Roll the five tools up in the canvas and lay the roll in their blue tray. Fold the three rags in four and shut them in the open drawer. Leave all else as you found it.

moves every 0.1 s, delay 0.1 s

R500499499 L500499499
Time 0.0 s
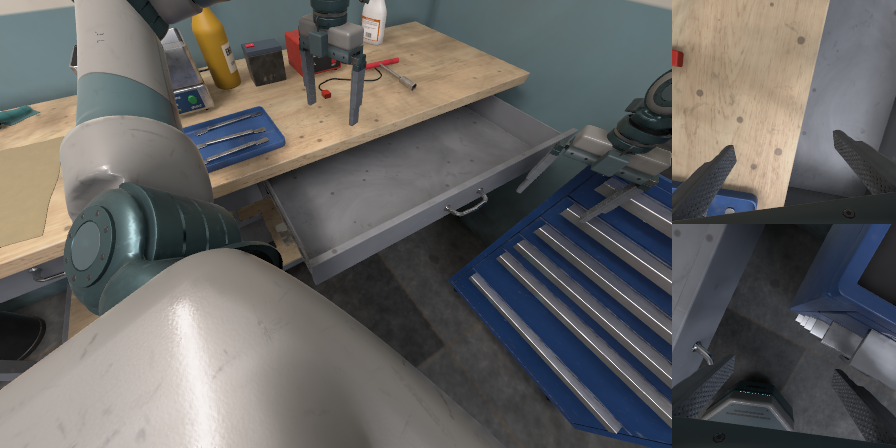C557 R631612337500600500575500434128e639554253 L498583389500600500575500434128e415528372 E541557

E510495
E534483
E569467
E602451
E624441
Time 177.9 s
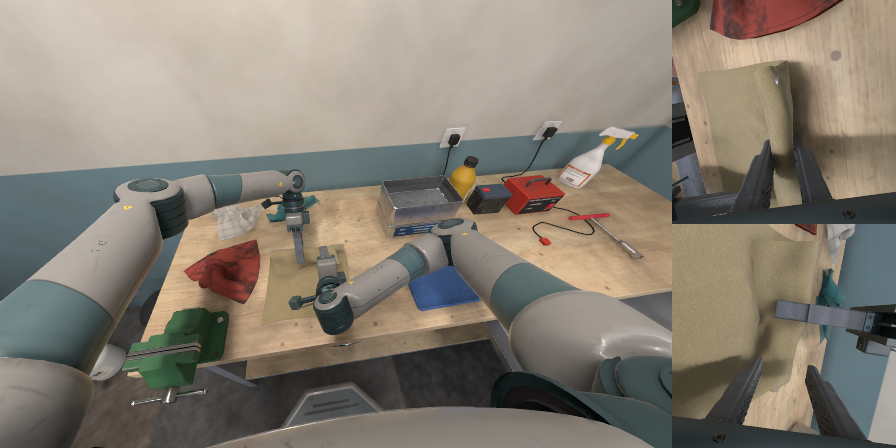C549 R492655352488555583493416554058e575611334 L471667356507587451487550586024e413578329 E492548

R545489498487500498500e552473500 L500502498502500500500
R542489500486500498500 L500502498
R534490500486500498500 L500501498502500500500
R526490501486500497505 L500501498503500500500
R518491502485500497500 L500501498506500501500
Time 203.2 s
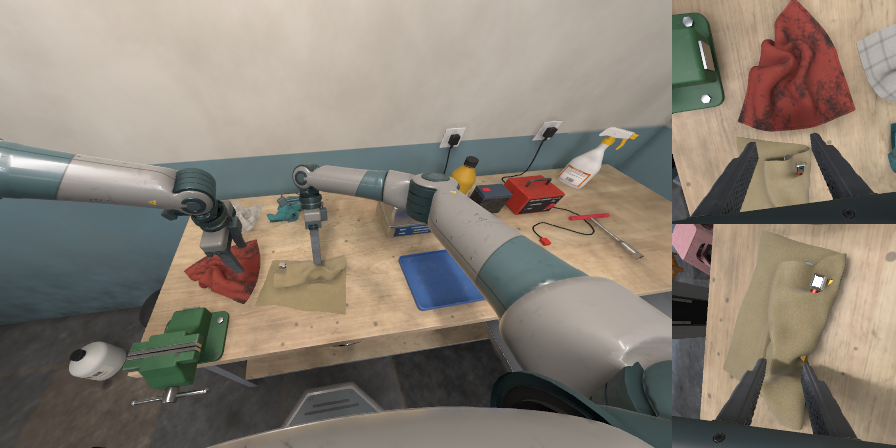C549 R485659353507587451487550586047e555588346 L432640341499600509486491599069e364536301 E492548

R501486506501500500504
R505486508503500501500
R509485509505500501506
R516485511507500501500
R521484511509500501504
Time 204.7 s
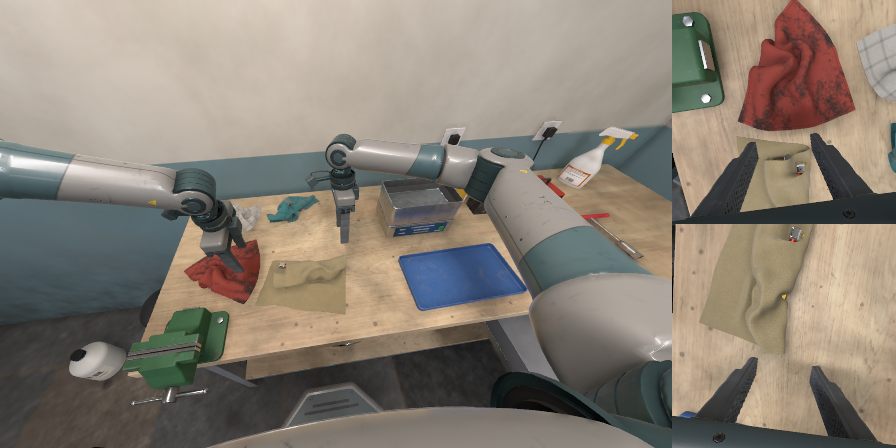C549 R506643367502599485486515598070e584573347 L432640342499600509486491599069e364536301 E492548

R502499499501500500500
hold
hold
hold
R493502494501502500508
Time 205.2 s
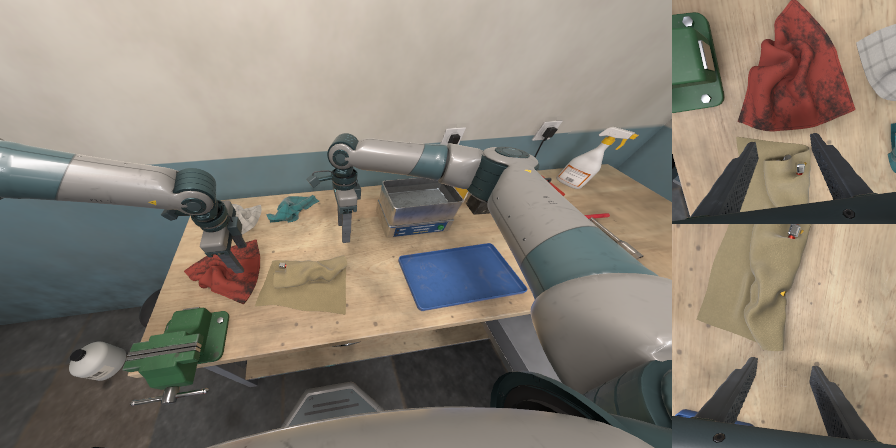C549 R507643367502599486486514598070e585572347 L432640342499600509486491599069e364536301 E492548

R485505488502504500517
R476509480504505500500
R471511476505506500507
R467513473505507501500e477509503
R465514472506508501509
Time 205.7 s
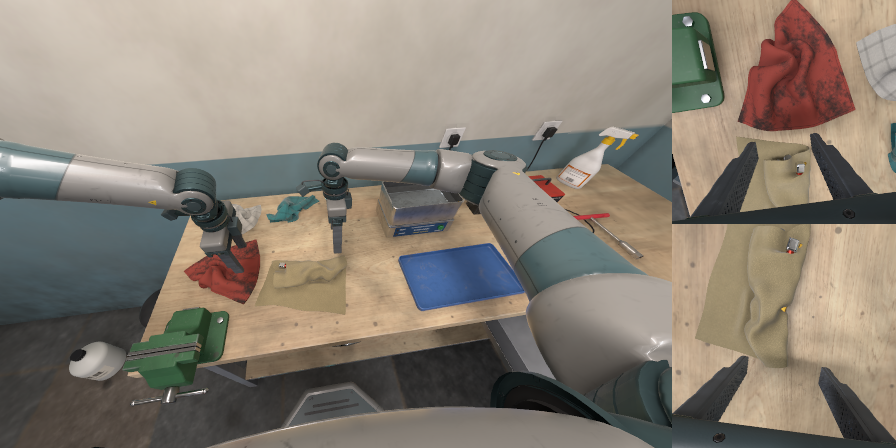C549 R499646361502600491491509599094e582575347 L432640342499600509486491599069e364536301 E492548

R464515472506508501500
R465516472505507500508
R467516475504506501500
R470517479504505501504
R476517485503504501500
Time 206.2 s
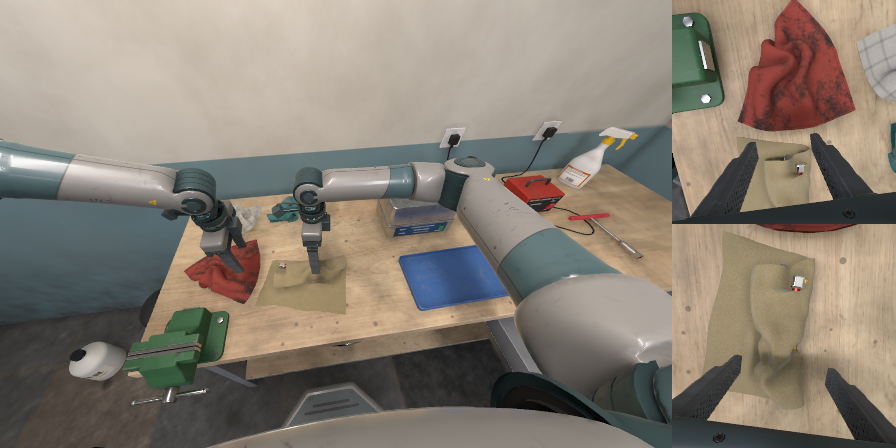C549 R484653351500600498502502600115e570579348 L432640342499600509486491599069e364536301 E492548

R482518490
R486519494
R489520497
R492520497
R494517498
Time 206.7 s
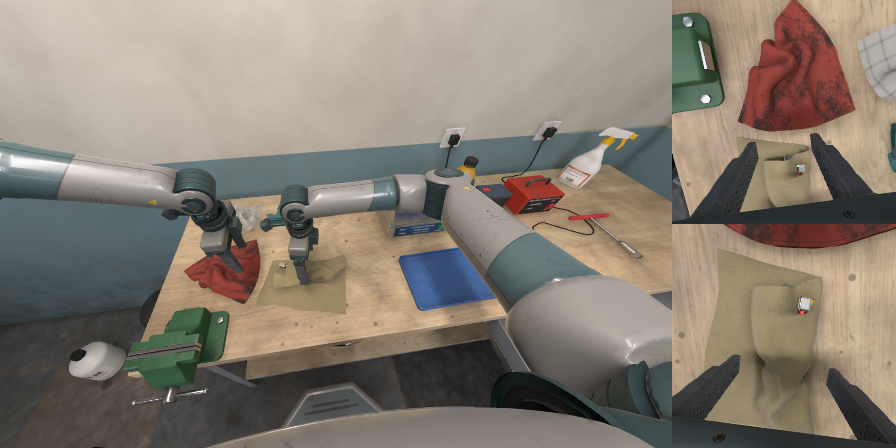C549 R477660348500600500505500600115e562585347 L432640342499600509486491599069e364536301 E492548

R497510499
hold
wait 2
R501500499
R501501499
R501503499
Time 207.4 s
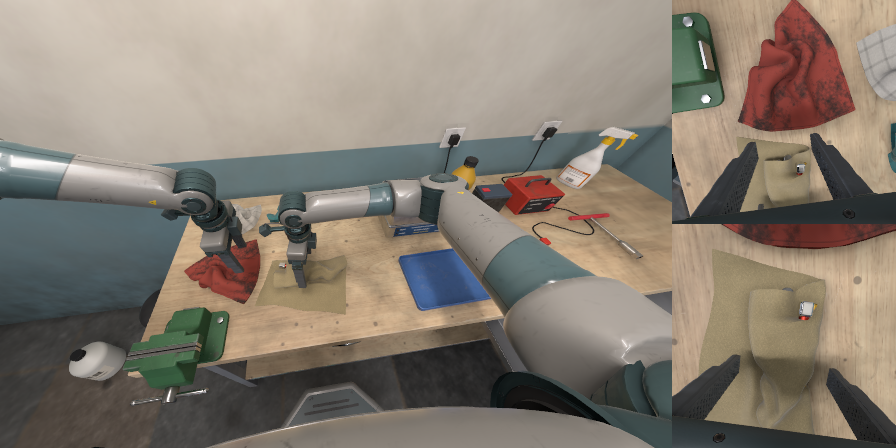C549 R475664347500600500505500600115e560588346 L432640342499600509486491599069e364536301 E492548

R501504499
R501506499
R501506499
R501506499
R501506499
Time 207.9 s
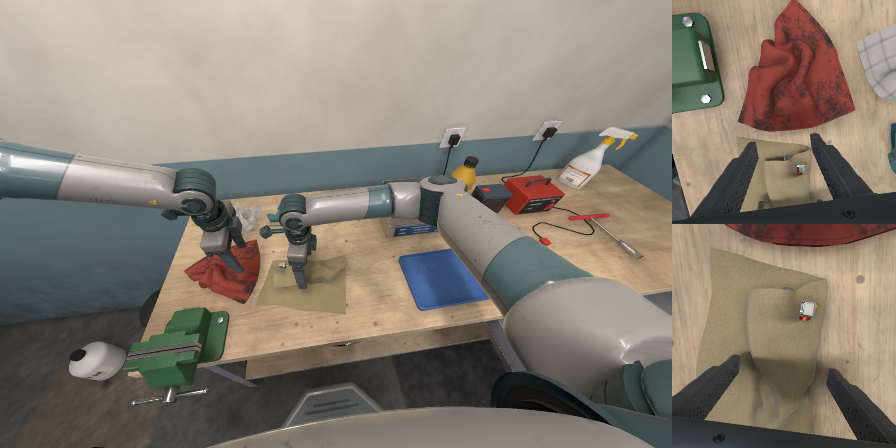C549 R475667347500600500505500600115e560589346 L432640342499600509486491599069e364536301 E492548

R501507499
R501507499
R501507499
R501506499
R501505499
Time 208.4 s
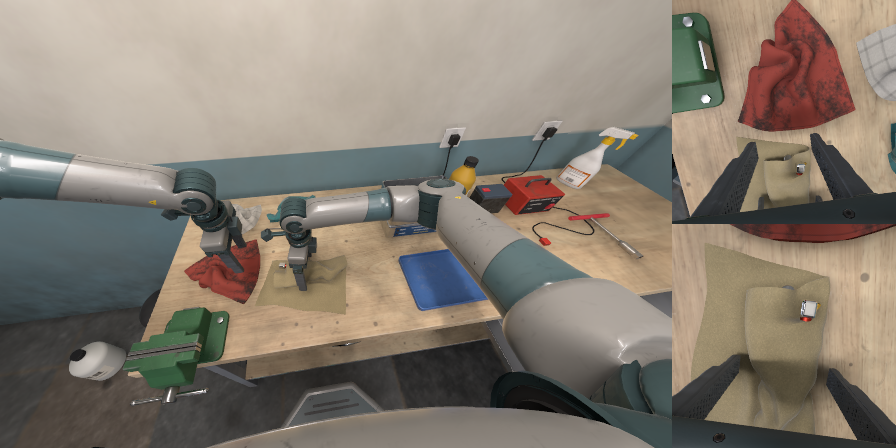C549 R475669347500600500505500600115e560591345 L432640342499600509486491599069e364536301 E492548

R501504499
hold
hold
hold
R502499500500500500497
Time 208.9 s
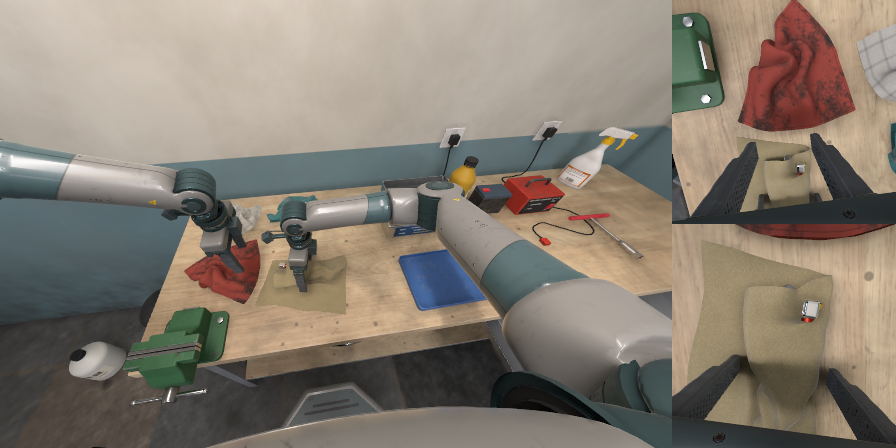C549 R475672347500600500505500600115e560592345 L432640342499600509486491599069e364536301 E492548

hold
hold
hold
R501499500500500500497
hold
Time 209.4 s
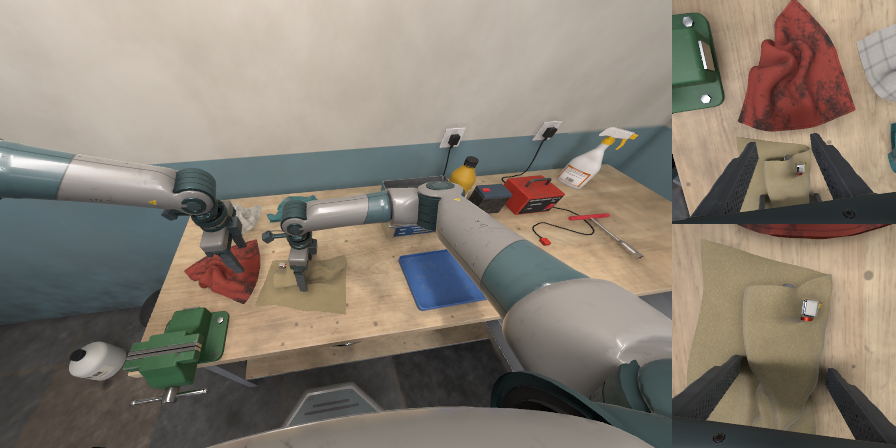C549 R475672347500600500505500600109e560592345 L432640342499600509486491599069e364536301 E492548

R501499500500500500497
hold
R501499500500500500496
hold
R501499500501500500496
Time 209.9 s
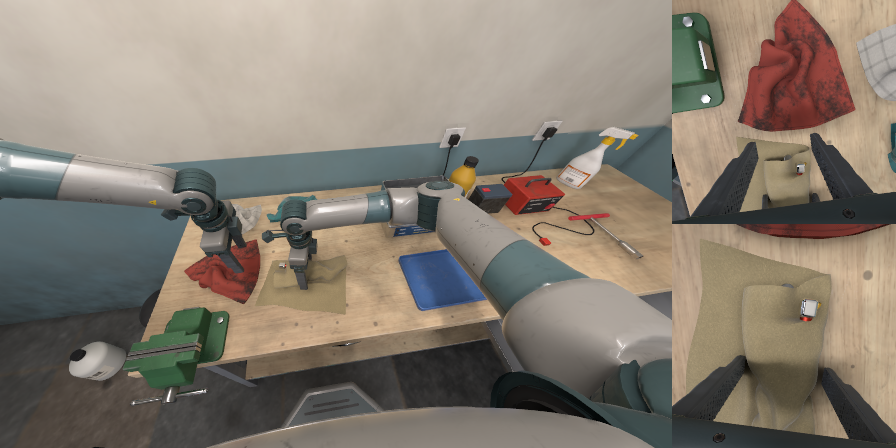C549 R475672348500600499505501600102e560592345 L432640342499600509486491599069e364536301 E492548

R501499500
R501499500501500500497
R501499501
R501499501500500500497
R501499501
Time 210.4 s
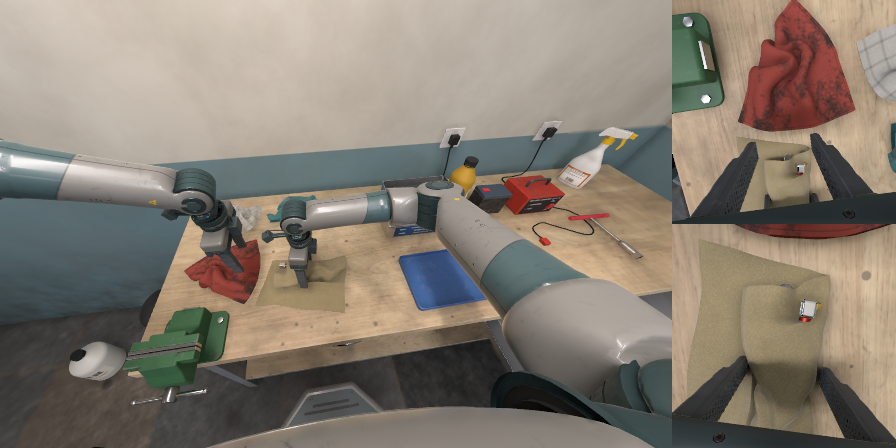C549 R475671348500600500505500600092e559592345 L432640342499600509486491599069e364536301 E492548

R501500501500500500497
hold
hold
R501499499500500500496
hold
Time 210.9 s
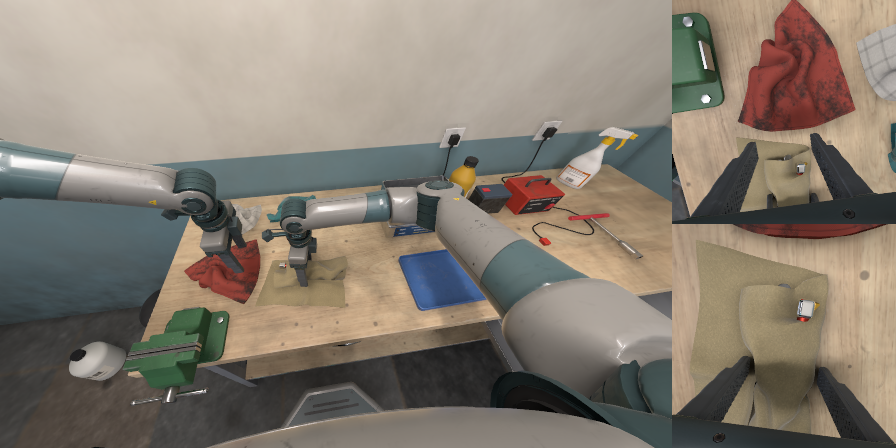C549 R475672349500600500505500600085e559592345 L432640342499600509486491599069e364536301 E492548

R501499500500500500497
hold
R502499501501500501496
R502499501
R502499501501500500497
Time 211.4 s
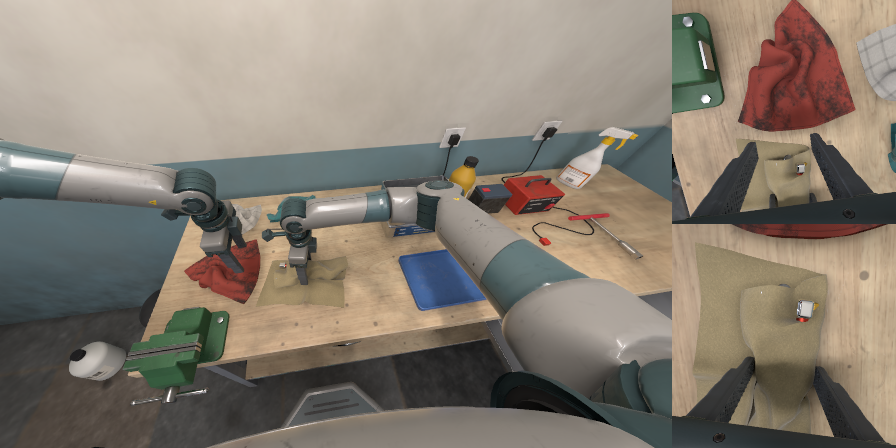C549 R475671349500600500505500600078e559592345 L432640342499600509486491599069e365536301 E492548

R501499501500500500500
R501499501500500500497
R501499502500500500496
hold
R501499501500500500497
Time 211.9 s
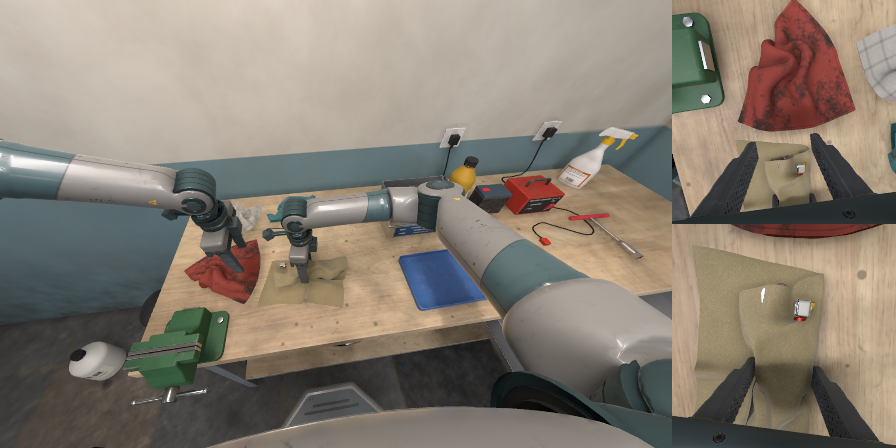C549 R475671350500600500505500600072e560592345 L432640342499600509486491599069e365536301 E492548

hold
R501499501500500500497
hold
R501499501501500500497
hold
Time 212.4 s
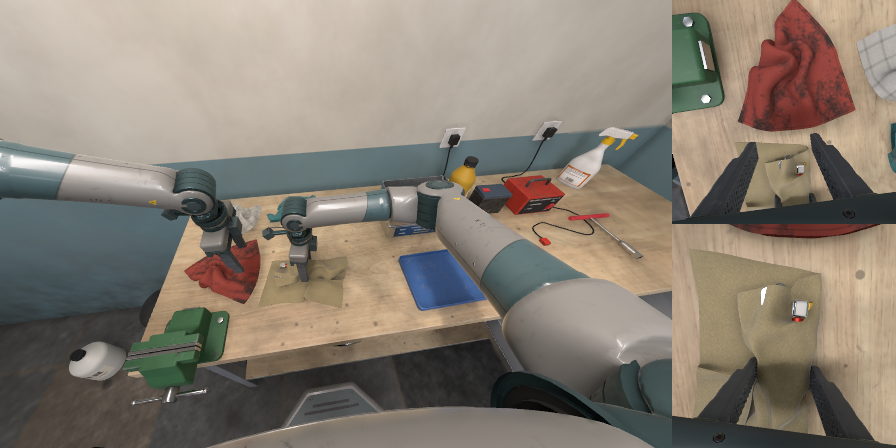C549 R475671350500600499505501600064e559592345 L432640342499600509486491599069e364536301 E492548

R501500500501500500497
hold
hold
R502499500
hold
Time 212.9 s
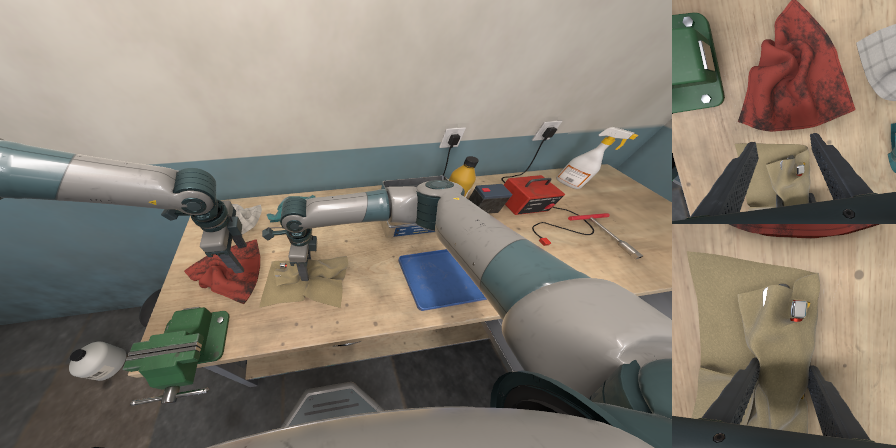C549 R475672350500600500505500600061e559592345 L432640342499600509486491599069e364536301 E492548

hold
hold
hold
hold
R501499499500500500505
R501499498500500500510
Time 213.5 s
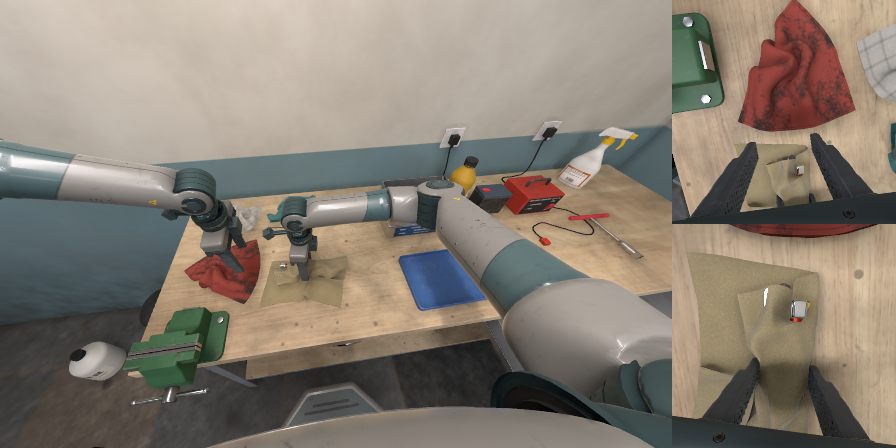C549 R476671350500600500505500600061e559592345 L432640342499600509486491599069e365536301 E492548

R501499497
R501499496500500500503
R501499496
R501499496500500500505
R500499496
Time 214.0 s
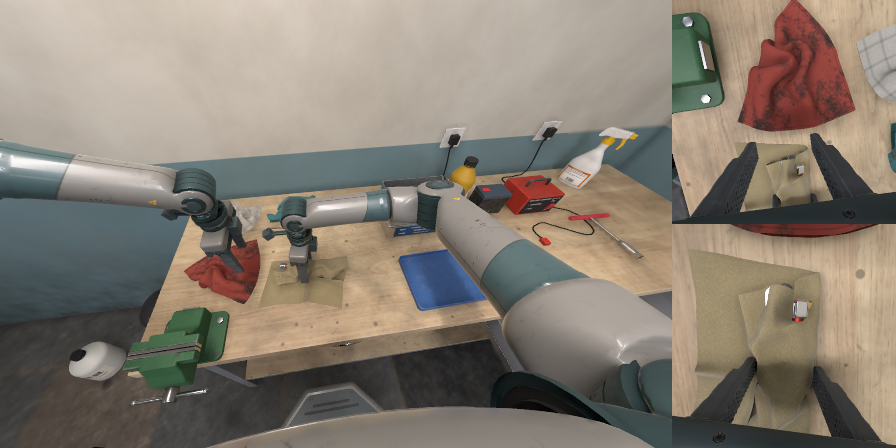C549 R476671350500600500505500600074e559592345 L432640342499600509486491599069e364536301 E492548

R501498497
R501496498
R501493499
R501488499e500491503
R501484499
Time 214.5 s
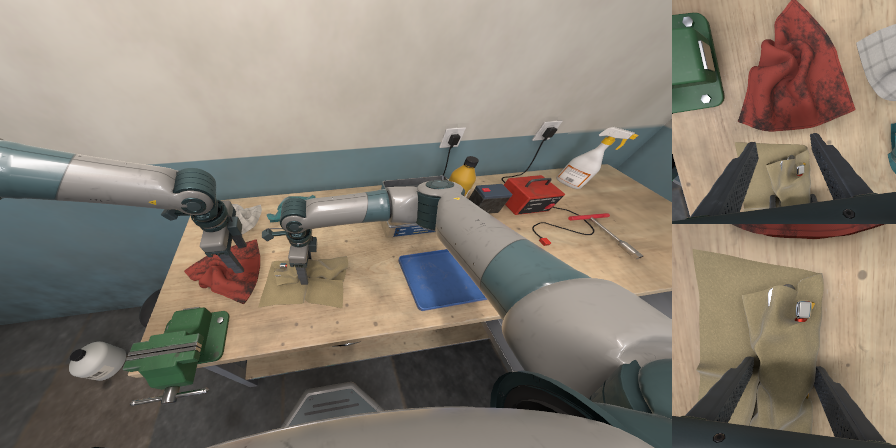C549 R475671349500600500505500600079e559591345 L432640342499600509486491599069e364536301 E492548

R501479499
R501477499
R501476499
R501478499500500500497
R504482499
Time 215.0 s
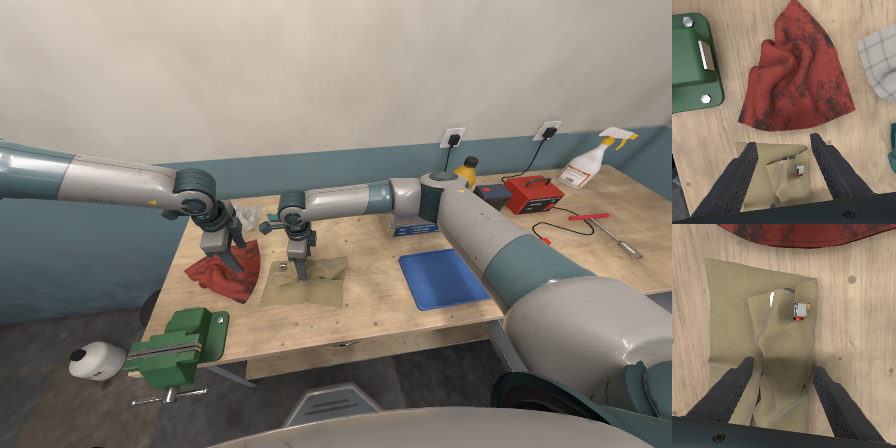C549 R475663349500600500505500600079e560587347 L432640342499600509486491599069e364536301 E492548

R508486501500499500500
R518489502500497500497
R528490504500494500500
R540491506500492500497
R546491507500491500500
